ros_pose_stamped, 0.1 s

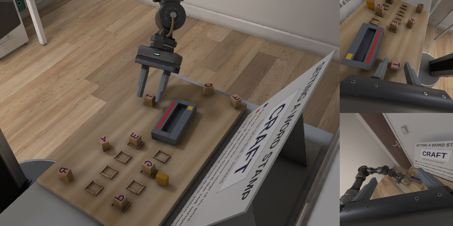R 401 -78 478, 57 75 -33, 67 -66 -34, 110. L 499 172 49, -2 -68 -73, -100 3 0, 44. Camera 836 -460 680, -29 65 -70, 92 38 -3
right_pose: {position: {x: 0.4010, y: -0.0776, z: 0.4776}, orientation: {x: -0.785, y: -0.224, z: -0.461, w: 0.348}}
right_gripper: {position: 0.1100}
left_pose: {position: {x: 0.4985, y: 0.1716, z: 0.0495}, orientation: {x: 0.650, y: -0.665, z: 0.256, w: 0.264}}
left_gripper: {position: 0.0440}

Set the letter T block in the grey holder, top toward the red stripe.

right_pose: {position: {x: 0.4013, y: -0.0776, z: 0.4776}, orientation: {x: -0.785, y: -0.224, z: -0.461, w: 0.348}}
left_pose: {position: {x: 0.4987, y: 0.1716, z: 0.0494}, orientation: {x: 0.650, y: -0.665, z: 0.256, w: 0.264}}
left_gripper: {position: 0.0040}
